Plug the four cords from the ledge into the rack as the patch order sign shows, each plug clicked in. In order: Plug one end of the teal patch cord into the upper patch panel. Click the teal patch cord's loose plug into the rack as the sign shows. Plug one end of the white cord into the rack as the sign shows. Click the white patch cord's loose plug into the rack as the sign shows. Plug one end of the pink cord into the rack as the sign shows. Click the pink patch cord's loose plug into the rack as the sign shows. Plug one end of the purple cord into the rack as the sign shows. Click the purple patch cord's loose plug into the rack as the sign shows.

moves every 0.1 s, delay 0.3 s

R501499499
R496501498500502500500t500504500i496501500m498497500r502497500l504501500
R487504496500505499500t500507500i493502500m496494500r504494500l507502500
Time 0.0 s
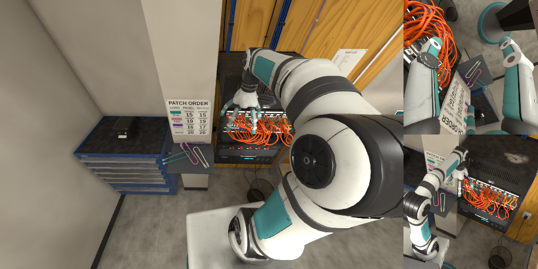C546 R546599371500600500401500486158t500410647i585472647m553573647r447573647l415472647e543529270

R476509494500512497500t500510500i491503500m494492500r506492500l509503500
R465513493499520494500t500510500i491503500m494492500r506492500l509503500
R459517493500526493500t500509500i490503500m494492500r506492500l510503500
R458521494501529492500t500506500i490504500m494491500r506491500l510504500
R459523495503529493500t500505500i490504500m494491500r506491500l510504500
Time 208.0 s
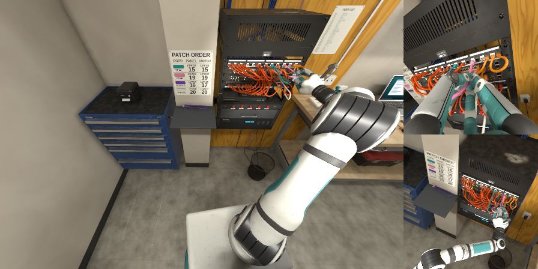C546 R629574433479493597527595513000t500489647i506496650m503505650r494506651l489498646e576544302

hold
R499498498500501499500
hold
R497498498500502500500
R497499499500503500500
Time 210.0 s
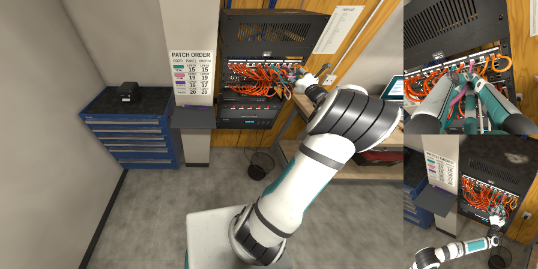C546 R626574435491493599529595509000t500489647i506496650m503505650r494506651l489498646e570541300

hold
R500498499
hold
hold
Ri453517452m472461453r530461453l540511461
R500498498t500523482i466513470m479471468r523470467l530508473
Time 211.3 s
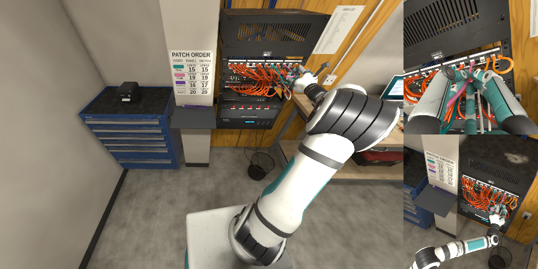C547 R625574435491494599534594509019t500480646i516494647m510513648r490513646l483495645e570541300

R499500491503502465500
R499499489503501473500t500501500l498500501
R500500486502501482500l500501501
R501500482501501491500l501501501
R502499479500500497500l502501500
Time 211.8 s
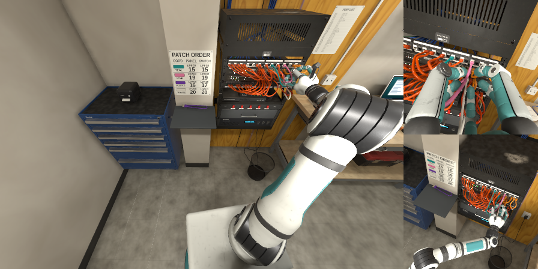C546 R625574432491494599579560511034t500475646i523492646m514520647r485520647l473490646e569540298

R502499476l503501500
R502500473l503501500
R502500470l503501500
R503500468l503501499
R503499467
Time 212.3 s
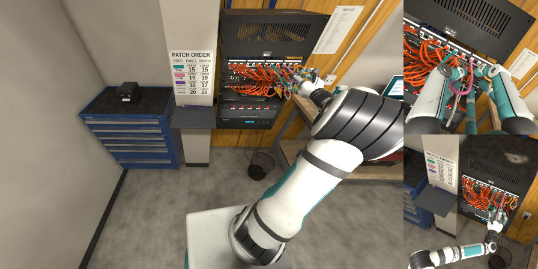C546 R626574423491494599588546511033t500476646i523492646m514520647r486520647l474491647e567537293

R503500469
R502500476
R501499483
R501500491
hold
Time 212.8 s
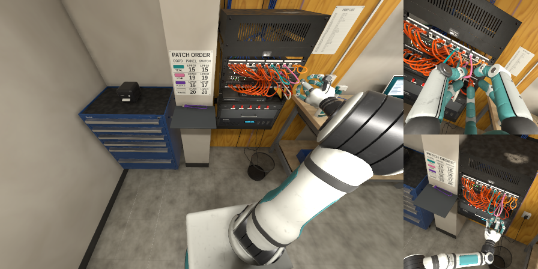C546 R628575407491494599588546511033t500476646i523492646m514520647r486520647l477493646e563534285

hold
hold
hold
R499499499
R494502499499497498500t500496500i504499500m502503500r498503500l496499500
R485506498496492495500t500493500i507498500m504506500r496506500l493498500
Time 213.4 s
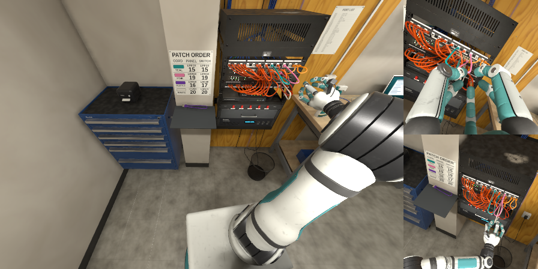C546 R628575402491494599588546511033t500476646i523492646m514520647r486520647l477493646e562533283

R472513497493485490500t500490500i510497500m506508500r494508500l490497500
R457521496490477484500t500489500i511496500m507509500r493510500l489496500
R448526498489471480500t500489500i511496500m507510500r493510500l488496500
R445527500488469478500t500489500i511496500m507510500r493510500l488496500
R445528502489469478500t500489500i511496500m507510500r493510500l488496500
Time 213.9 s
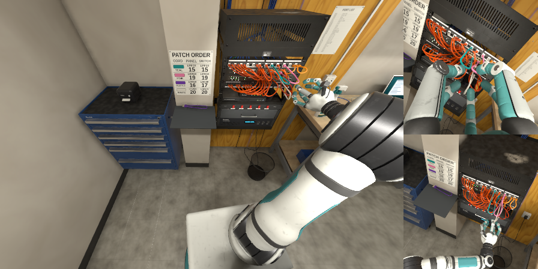C546 R619579401475503597590537522048t500467646i531490646m519526647r481526647l470490646e563533283

R444527503490469477500t500489500i511496500m507510500r493510500l489496500
R443527504491469477500t500489500i512497500m507510500r493510500l489496500
R443527506493470477500t500491500i509497500r494507500l491497500
R443527508494470476500
R443527509495470476500m502502500
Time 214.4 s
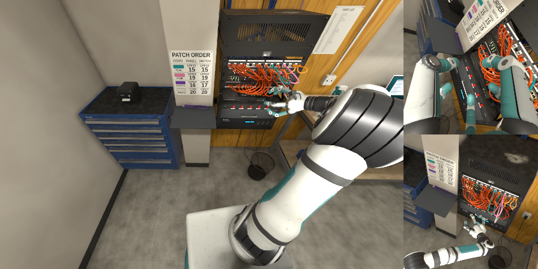C546 R588596401436540566574510566083t500450646i547484646m529540647r471540647l453485646e563535289

R443526510496471476500i501500500l499500500
R443526510498472476500r500501500
R442526511499472476500
R443526513500472476500
R443526514501472476500
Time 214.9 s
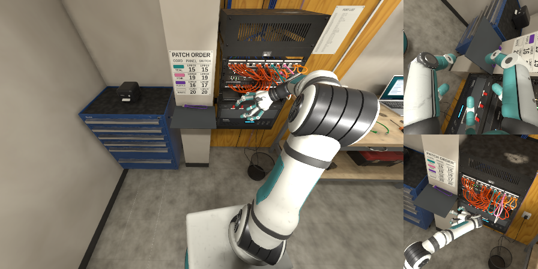C546 R557612405437574523528494596098t500443646i554482646m533546647r466546647l446482646e558537300

R443527514502473476500
R444527515503474476500
R445526516504474477500
R452522515504478480500
R465516512504484486500
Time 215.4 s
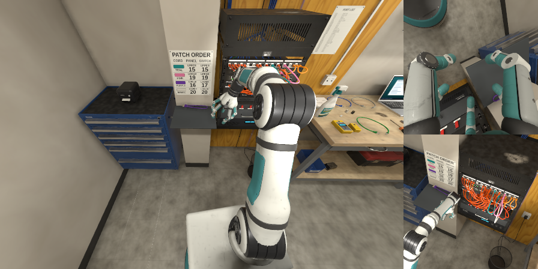C547 R527628412472596499472493596098t500443646i554482646m534546647r467546647l446482646e545542313

R481509507503490492500
R494503502
hold
hold
hold
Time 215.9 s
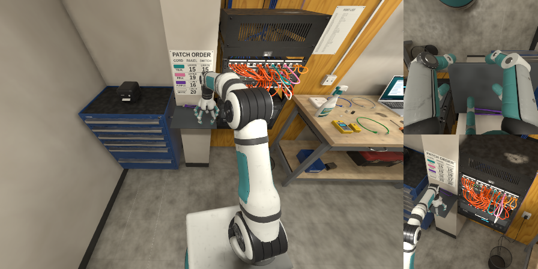C547 R508637419500600500442500582098t500443646i554483646m534546647r467546647l446482646e531550322

hold
R503500499
R504500499
hold
hold
hold
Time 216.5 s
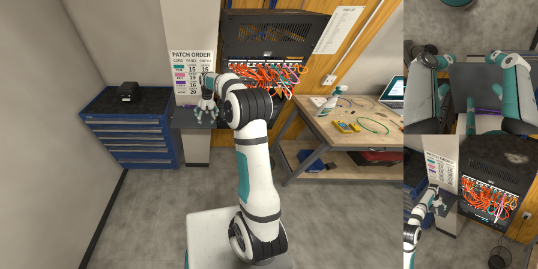C547 R509638419500600500443500582098t500443646i554483646m534546647r467546647l446482646e530550322

B505500500
B514499500
R501500501 B526498500
B535498500
B539498500
B537497501
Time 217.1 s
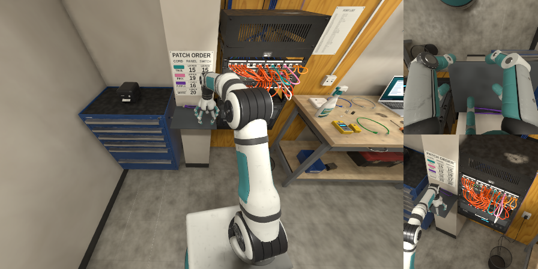C546 R509637420500600501443499582098t500443646i554483646m534546647r467546647l446482646e530550324

B531498501
B521499500
hold
hold
hold
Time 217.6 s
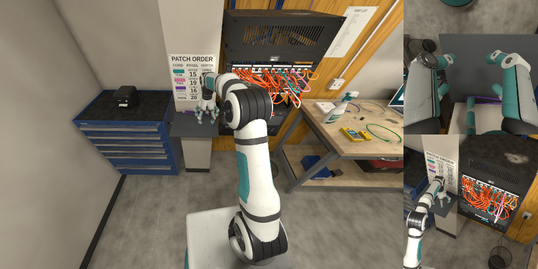C547 R509638419500600500443500582098t500443646i554483646m534546647r467546647l446482646e530550321

hold
hold
hold
hold
hold
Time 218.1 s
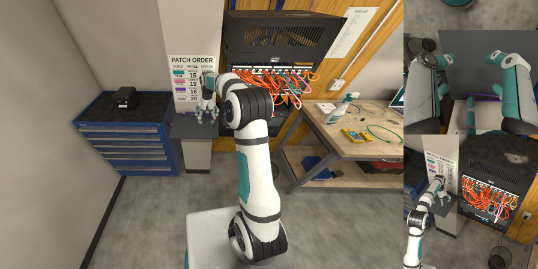C546 R509637419500600501443499582098t500443646i554483646m534546647r467546647l446482646e530550322

hold
hold
R502503507
R502508516
R502512525
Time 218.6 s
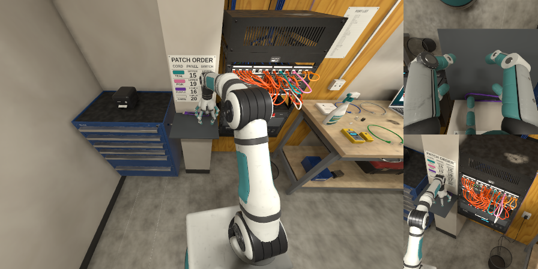C547 R509637419500600500443500582098t500443646i554483646m534546647r467546647l446482646e530550322

R502515530
R502516530
R502516527
R502516518
R501516509
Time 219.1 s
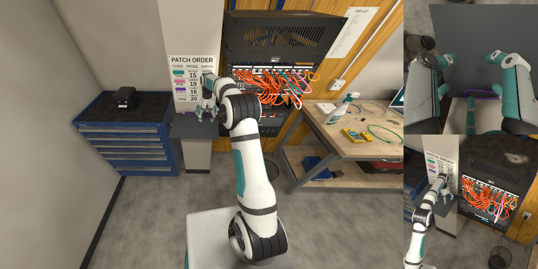C547 R509644431500600500443500582098t500443646i554483646m534546647r467546647l446482646e529559331

R501513503
R501511500
R502508499
R501505499
R501502499
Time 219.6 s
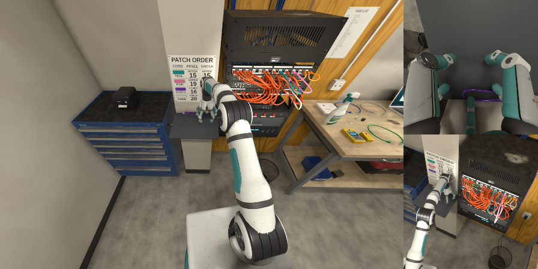C547 R509652438500600500443500582098t500443646i554483646m534546647r467546647l446482646e529570339

hold
hold
hold
R502499497
R502500495
R502499491
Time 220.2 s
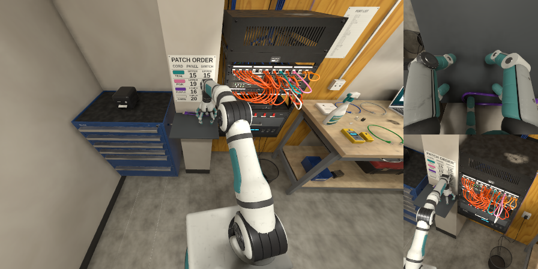C547 R509655438500600500443500582098t500443646i554483646m534546647r467546647l446482646e528570340

R502499487
R503499484
R503499481
R503499480
R503499480
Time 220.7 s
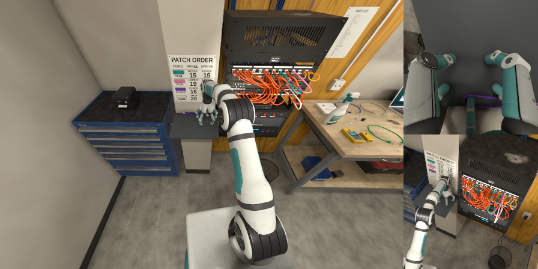C547 R510655434500600500443500582098t500443646i554483646m534546647r467546647l446482646e529567337

R502499479
R501499478
R501499477
R501499477
R500499476
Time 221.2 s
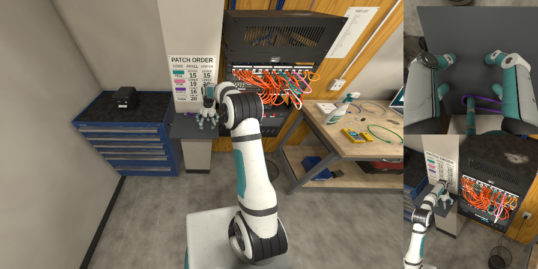C547 R511655424500600501443499582098t500443646i554483646m534546647r467546647l446482646e530557330

R499499475
R499499475
R500499475
R501499476
R500499476
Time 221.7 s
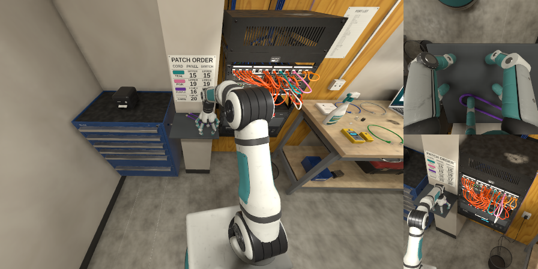C547 R510655411500600501443499582098t500443646i554483646m534546647r467546647l446482646e530549321

R500499476
R500499475
R500499475
R499499476
R500499476
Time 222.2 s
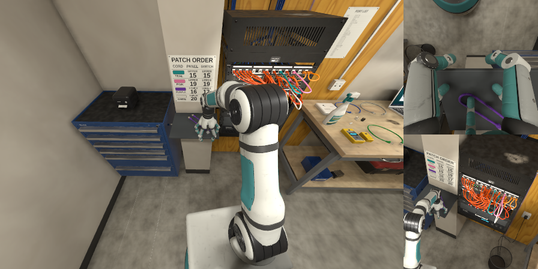C547 R510655398500600501443499582098t500443646i554483646m534546647r466547647l446482646e531543312

R500499477
R500499481
R500499486
R501499493
hold
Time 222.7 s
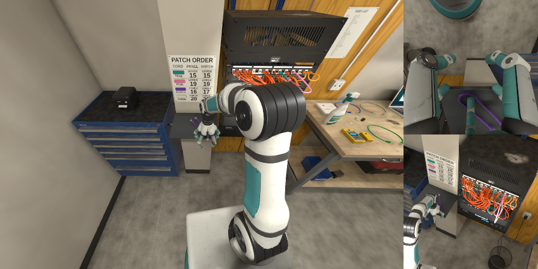C546 R509655386500600501443499582098t500443646i554483646m534546647r466547647l446482646e532538303

hold
R500499497
R497499493
R494499489
R492500486
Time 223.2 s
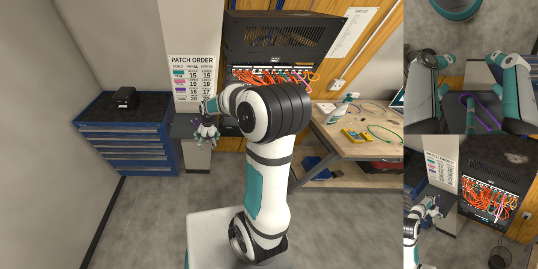C546 R509655383500600500443500582098t500443646i554483646m534546647r466547647l446482646e533537301

R491500485
R491500485
R491500485
R491500486
R492500487
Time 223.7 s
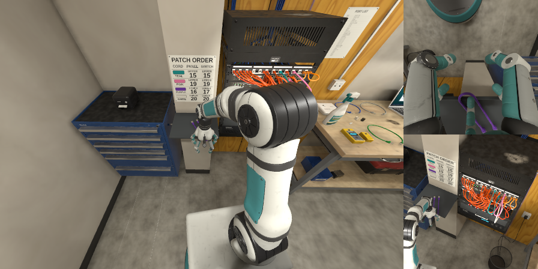C546 R504655377500600501443500582098t500443646i554483646m534546647r466547647l446482646e532535297

R493500488
R494499488
R494499489
R495499491
R497499494
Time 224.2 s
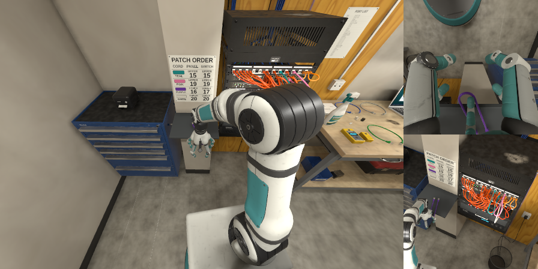C546 R499656370500600500443500582098t500443646i554483646m534546647r466547647l446482646e532534294

R499499496
hold
hold
hold
R502500497
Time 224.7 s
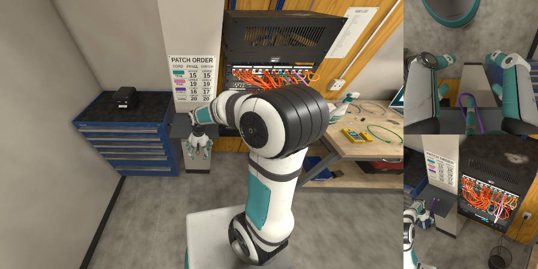C546 R497656367500600500443500582098t500443646i554483646m534546647r466547647l446482646e531533291

R502500494
R502499494
R503497497
R504493499
R504487499
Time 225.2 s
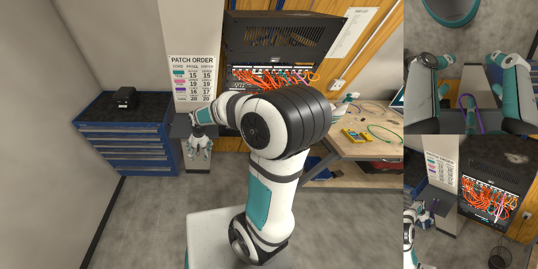C546 R497656366500600500443500582098t500443646i554483646m534546647r466547647l446482646e532533291

R503481497
R502476495
R501475493
R500477491
R501486494
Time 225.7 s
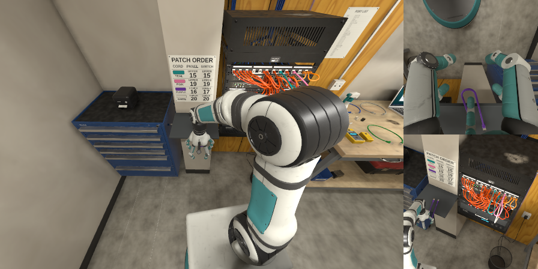C546 R498649365500600500443500582098t500443646i554483646m534546647r466547647l446482646e534532287

R501495498
hold
hold
R502499499 B499500500
B490500500
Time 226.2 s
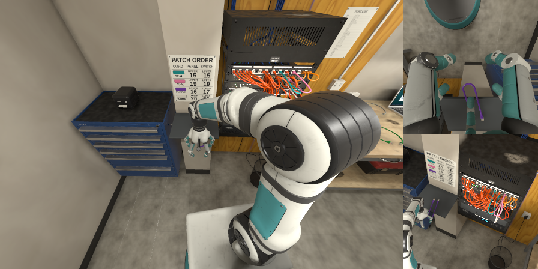C546 R498642363500600501443500582098t500443646i554483646m534546647r466547647l446482646e536531281

B475501500
B461502500
B454502501
B456502501
B467502500
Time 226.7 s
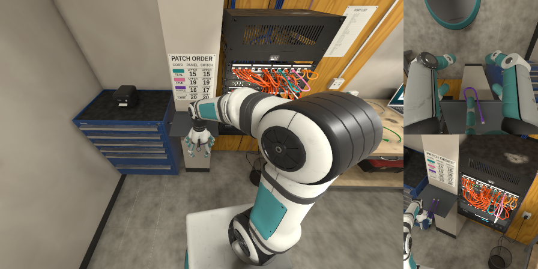C547 R498642361500600500443500582098t500443646i554483646m534546647r466547647l446482646e536531281

B484501500
hold
hold
hold
hold
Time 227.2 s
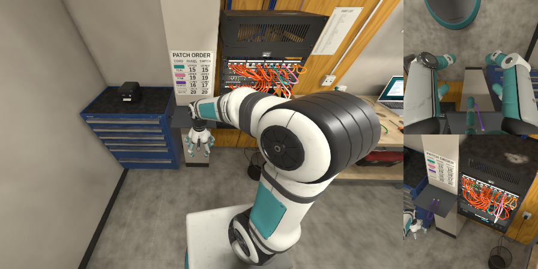C546 R498642363500600501443499582098t500443646i554483646m534546647r466547647l446482646e536531283

hold
hold
hold
hold
R501500501501508502500t500503500i497501500m498498500r501498500l503501500
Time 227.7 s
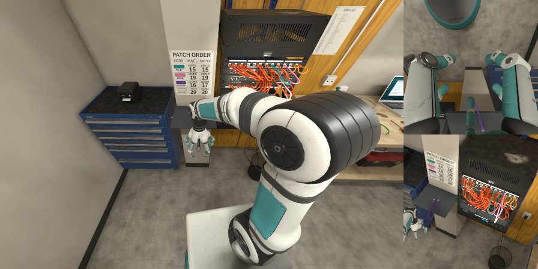C546 R498642362500600500443500582098t500443646i554483646m534546647r466547647l446482646e536531281

R501501503503518505500t500506500i494502500m496495500r503495500l506502500
R501503504505529508500t500509500i491503500m494492500r505492500l509503500
R501504505506537511500t500511500i489503500m493491500r507491500l510503500
R501504507505541513500t500511500i489503500m493491500r507490500l511504500
R501503507504542514500t500511500i489504500m493491500r507490500l511504500
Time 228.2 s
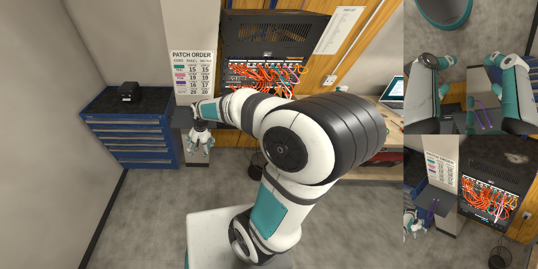C546 R498643364496600504459495591091t500447646i550484646m531543647r468544647l449484646e537530280

R501504507503542514500t500511500i489504500m493490500r507490500l511504500
R501504507502541515500t500511500i489504500m493490500r507490500l511503500
R500504507502541516500t500506500i495501500m497496500r503496500l505501500
R500504507501541517500t500509497i487504495m492489495r508489495l513504495
R500504507500540518500t500501500i499500500m499498500r501498500l501500500
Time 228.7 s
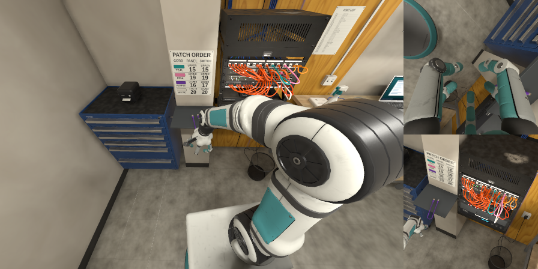C546 R497645368481596521537487592057t500464647i535489647m521529647r478530647l465489647e539530275

R500505507500539518500t500503501i497501501m499498501r502498501l503501501
R500505508503536518500t500506498i493502497m495493497r505493497l507503497
R499506509507531516500t500520490i474509485m483477484r517477484l526509485
R499507510514521511500t500500501i501500501m501501501r500501501l500500501
R498509511521513507500t500493504m506508505l492497505
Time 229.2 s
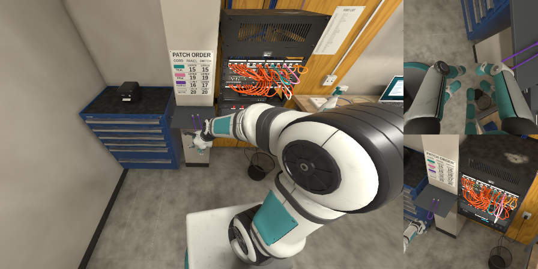C546 R496648373474588540591508540041t500471646i527491646m517523646r483523647l472491646e540530273

R499508511520516510500
R499507511514523518500
R499507511509527525500
R498507511508529530500
R498508511508529533500
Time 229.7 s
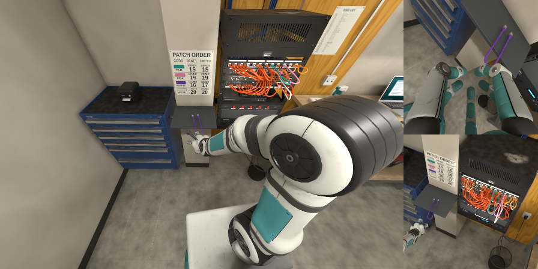C546 R495652380478566572597525507037t500473647i525492646m515521646r485521647l475492646e538530277

R498508511509527534500
R499507511511525534500
R499507511512523534500
R499506509511518528500
R499504506509513520500
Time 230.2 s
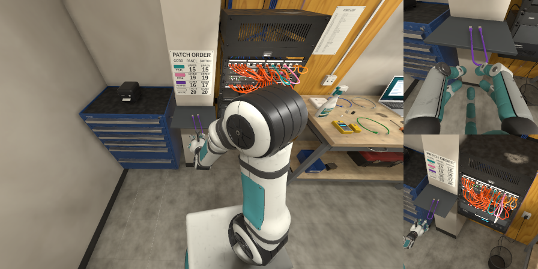C546 R494656387489543590560575471039t500472647i526492647m516522647r484522647l474492646e526535293

R500501503506507511500
hold
hold
R501499504501500501500
R500500510503500502500
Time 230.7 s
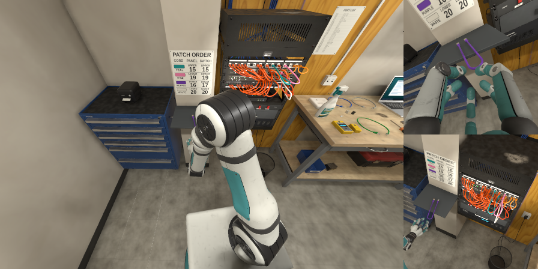C546 R494658391499526597520595475039t500472647i526492647m516522647r484522647l474492646e513544306

R499501516505500502500
R499501519506500502500
R499501520505500502500
R499501520504501502500
R499500520504501502500
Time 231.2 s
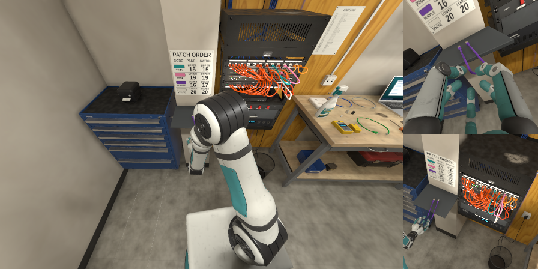C546 R493658396499521598517596480039t500472647i526492647m516522647r484522647l474492646e512547310

R499499519503500501500
R499499516502500501500
R500499514
R500499512501500500500
R499499511
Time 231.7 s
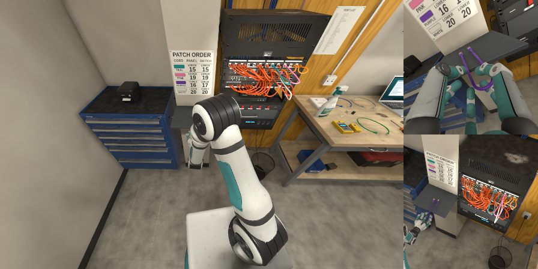C546 R492658408499514599514598486039t500472647i526492647m516522647r484522647l474492646e510553317

R500499508
R500499506
R501499503
hold
hold
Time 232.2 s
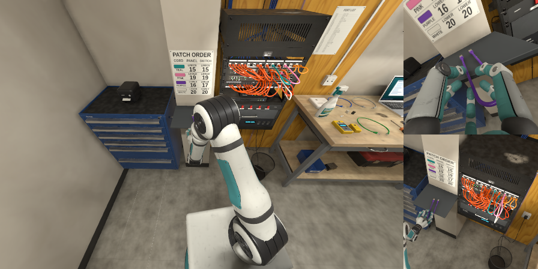C546 R491658414499513599514598488039t500472647i526492647m516522647r484522647l474492646e511555320

hold
Rt500504500i497501500m498497500r502496500l503501500
Rt500506500i495501500m497496500r503495500l504501500
Rm497496500
Rt500506500i495501500m497496500r504495500l504501500
Rt500505500i495502500m497496500r504495500l504502500
Rt500505500i495502500m497496500r504495500l504502500
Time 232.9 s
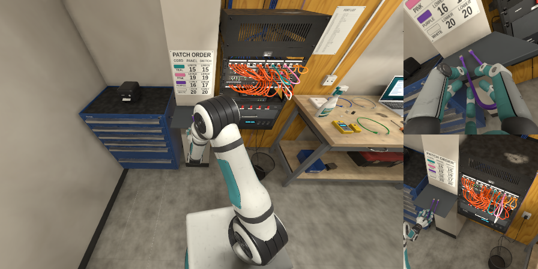C546 R491658414499513599514598487033t500475647i524492647m515520647r486520647l476492646e511555321

Rt500506500i495502500m497496500r504495499l505502500
Rt500506500i495502500m497496500r504495499l505501500
Rt500506500i495502500m497495500r503495500l505501500
Rt500506500i494502500m496495500r503496500l505501500
Rt500506500i494502500m496495500r503495500l505502500
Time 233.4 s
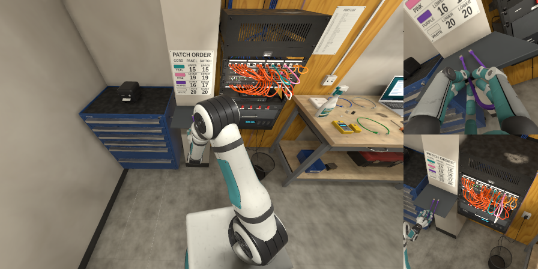C546 R491658414499513599514598487018t500484647i517494647m511515647r491513647l481494647e511555321

Rt500507499i494502499m496495499r504494501l505502500
Rt500508498i492502500m495493500r505494501l506502499
Rt500503498i491503501m494493501r506492499l507502499
Ri490503499m494492499l509503501
Ri490504497m494491497r503496497l509503500
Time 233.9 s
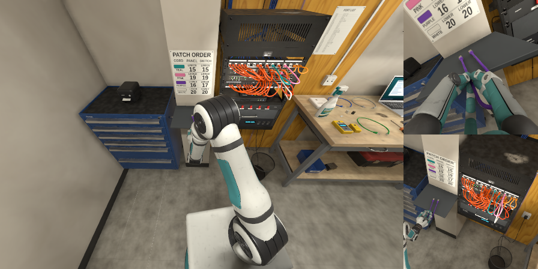C546 R491658414499513599514598488006t500489649i512496648m507510648r494508649l487496648e511555321

Rl511504497
Rt500511494i484506491m491488492r510488492l514506491
Rt500523486i465512476m479472477r521472478l531512476
Rt500533475i452516456m470461457r529461458l544516457
Rt500536470i448517448m468458449r531458450l547517450
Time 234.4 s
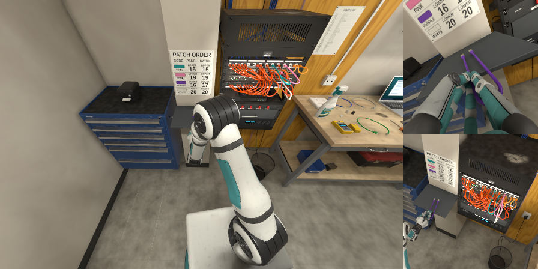C546 R491658414499513599514598488003t500489649i510496652m506507651r495506651l491496651e511555321

Rt500536471
Rt500535471i449516449m469458450r531458450
Rl546517451
hold
hold
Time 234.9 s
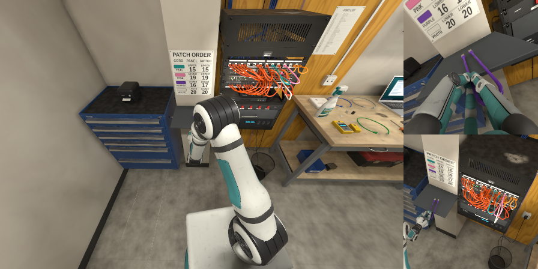C546 R491658414499513599514598487001t500490648i509497651m506506651r496506651l492496650e511555321

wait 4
R501497500
R501494499
R501489497
R502483495500500499500
R504475494500500497500
R505468493499500495500
R506465493498500495500
